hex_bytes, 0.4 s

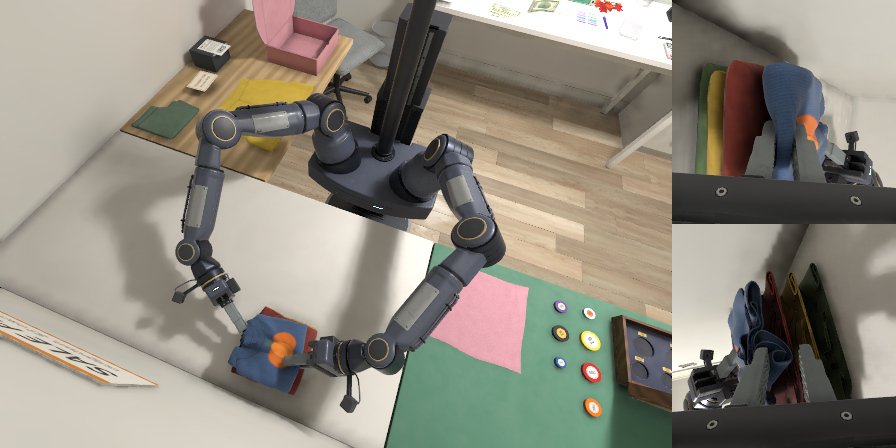R -191 799 146, 58 31 -76, -19 95 24, 27. L -58 771 61, -87 49 -3, -49 -85 19, 14. Base. Camera 864, 5 87 48, 100 -6 0

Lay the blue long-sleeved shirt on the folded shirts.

8097FD819800800800CCA800800800800800800EBD800800800
